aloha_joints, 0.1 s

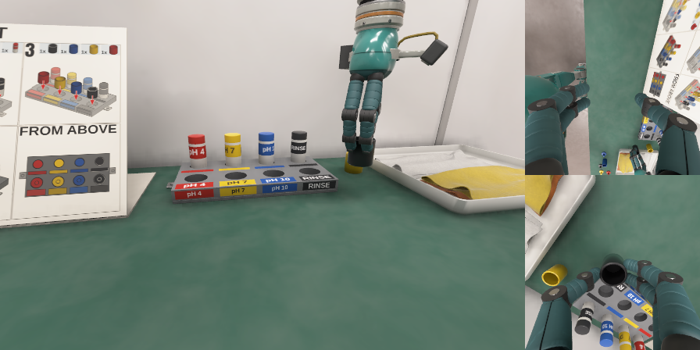R joints 98 69 -71 94 -85 90 92, 535 -251 920, -1 0 -100, -71 71 0, 30, tips 0 -24 145, 12 23 146, -12 23 146. L joints 128 87 -66 114 -55 110 63, 369 249 1152, 0 1 -100, 100 -1 0, 64, tips 0 41 145, 12 -40 147, -12 -40 147. Torso joints 427. Base. Head -12 20. Camera 193 -19 1001, 92 -20 -34, -21 -98 0
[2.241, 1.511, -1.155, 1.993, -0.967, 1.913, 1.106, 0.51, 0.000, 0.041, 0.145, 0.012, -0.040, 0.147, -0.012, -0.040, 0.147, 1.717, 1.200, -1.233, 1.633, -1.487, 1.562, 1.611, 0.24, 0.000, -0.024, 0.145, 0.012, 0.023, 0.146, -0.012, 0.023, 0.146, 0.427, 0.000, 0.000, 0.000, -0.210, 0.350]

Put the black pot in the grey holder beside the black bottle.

[2.240, 1.511, -1.155, 1.993, -0.966, 1.912, 1.105, 0.51, 0.000, 0.041, 0.145, 0.012, -0.041, 0.147, -0.012, -0.041, 0.147, 1.751, 1.076, -1.242, 1.463, -1.512, 1.578, 1.566, 0.12, 0.000, -0.013, 0.142, 0.012, 0.015, 0.144, -0.012, 0.014, 0.144, 0.427, 0.000, 0.000, 0.000, -0.210, 0.350]
